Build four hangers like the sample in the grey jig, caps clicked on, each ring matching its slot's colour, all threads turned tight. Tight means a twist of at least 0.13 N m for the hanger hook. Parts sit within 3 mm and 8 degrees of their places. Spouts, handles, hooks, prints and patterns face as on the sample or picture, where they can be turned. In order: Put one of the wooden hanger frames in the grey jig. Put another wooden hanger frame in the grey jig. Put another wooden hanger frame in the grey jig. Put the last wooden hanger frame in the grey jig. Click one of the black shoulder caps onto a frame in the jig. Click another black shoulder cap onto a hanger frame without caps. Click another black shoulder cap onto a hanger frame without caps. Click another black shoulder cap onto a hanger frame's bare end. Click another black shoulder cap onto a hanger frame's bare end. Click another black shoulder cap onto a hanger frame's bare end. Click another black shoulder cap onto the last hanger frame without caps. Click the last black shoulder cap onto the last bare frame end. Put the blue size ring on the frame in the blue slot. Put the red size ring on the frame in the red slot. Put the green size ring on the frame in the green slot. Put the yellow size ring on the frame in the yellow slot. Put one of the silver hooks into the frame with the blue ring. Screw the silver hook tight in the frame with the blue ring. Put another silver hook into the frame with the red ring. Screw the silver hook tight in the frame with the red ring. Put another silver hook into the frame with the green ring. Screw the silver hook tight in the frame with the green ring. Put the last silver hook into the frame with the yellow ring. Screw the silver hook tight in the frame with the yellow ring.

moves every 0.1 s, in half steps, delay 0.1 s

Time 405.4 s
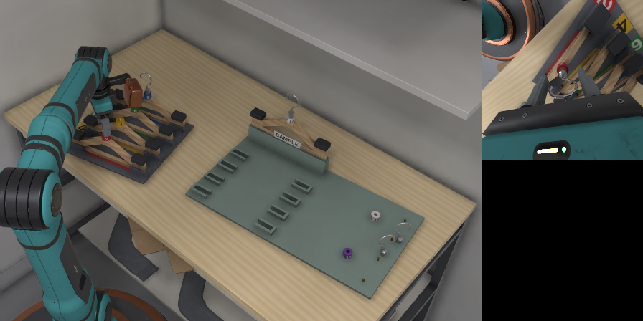C543 R403808606500600500452500588056

R500498497500368500500
R500498500500404500500
hold
hold
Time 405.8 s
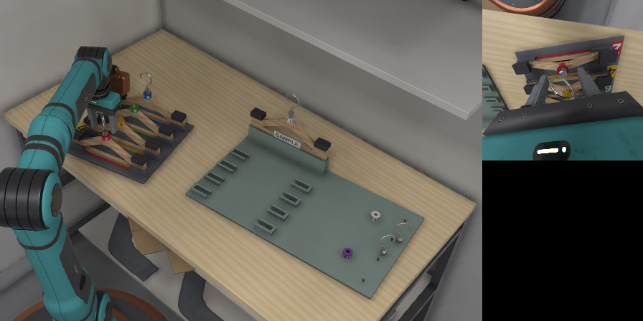C543 R403808606500600500406500534056

R500498497500496500460
R500498497500500500460
R500498497500500500460
R500498497501500501467
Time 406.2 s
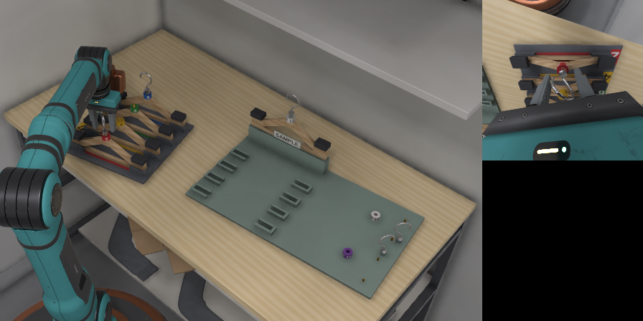C543 R403808606500600500403500525033

hold
hold
hold
hold
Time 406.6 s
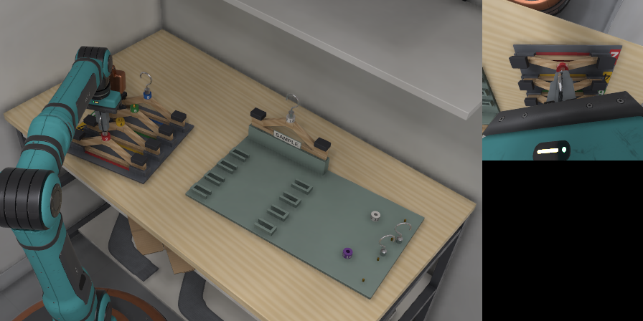C543 R403808606500600500403500525003

R500498497500544500508
R500500497500588500500
R500500497500624500500
R500502497500636500500
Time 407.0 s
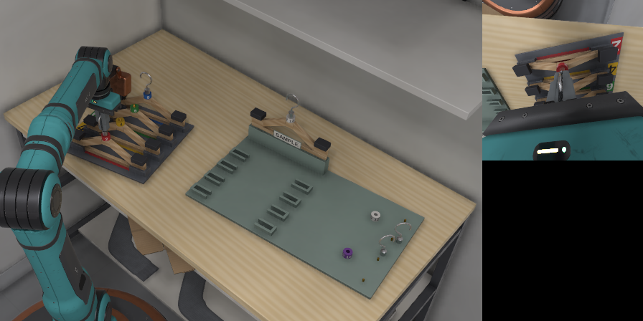C543 R403808606500600500414500552004

R501502499500638500500
R501504499500640500500
R501504499500640500500
R500502497500640500500
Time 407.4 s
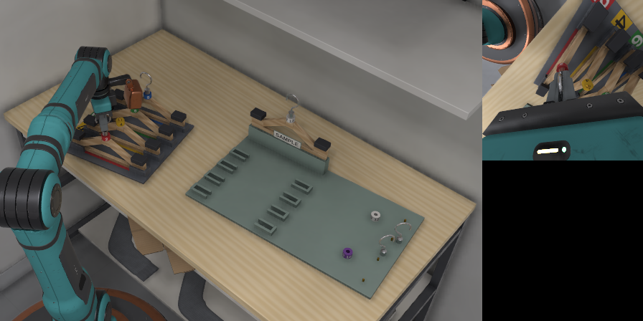C543 R403808606500600500476500597004

R502502496500640500500
R502502496500634500500
R502502496500596500500
R503502497500554500500
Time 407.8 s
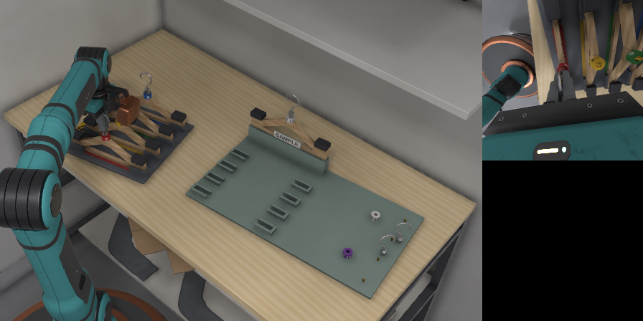C543 R403808606500600500550499586005

R502502496499524501508
hold
R500502497499506501508
hold
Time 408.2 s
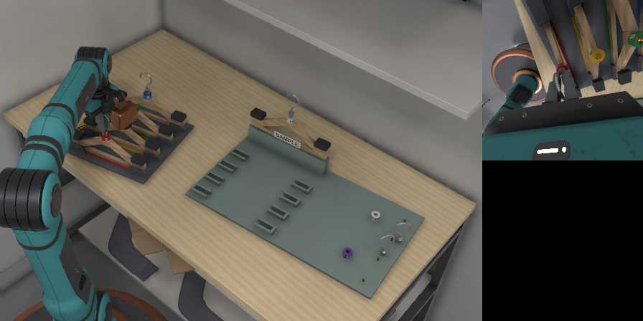C543 R403808606500600500563500578008

hold
hold
R502502496500502500524
hold
R500500497500500500500
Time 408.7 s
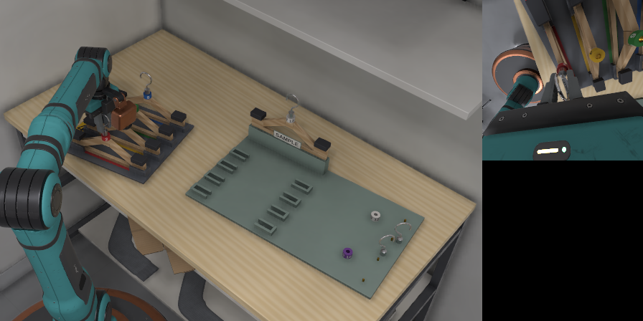C543 R403809606500600500563500578029

hold
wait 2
R500482497
R500464497
R500442497
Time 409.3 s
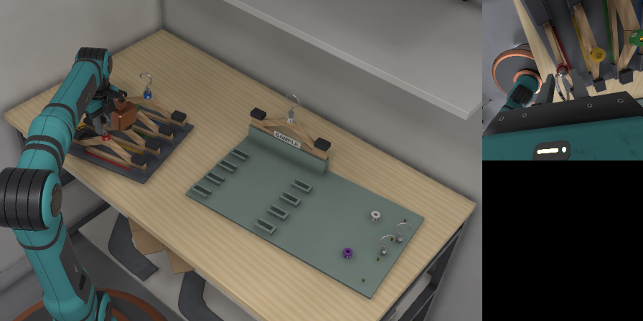C543 R403809606500600500563500578032

R501430499
R516434491500498500500
R535448482
R570466467500494500500
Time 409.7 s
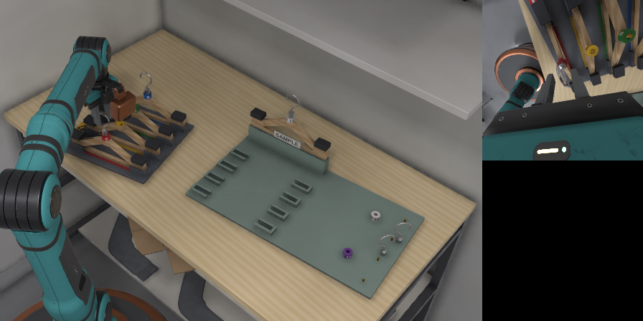C543 R404799605500600500563500578032

R598478454500494500500
R622486443500492500500
R630490438500492500500
R633494436500492497500
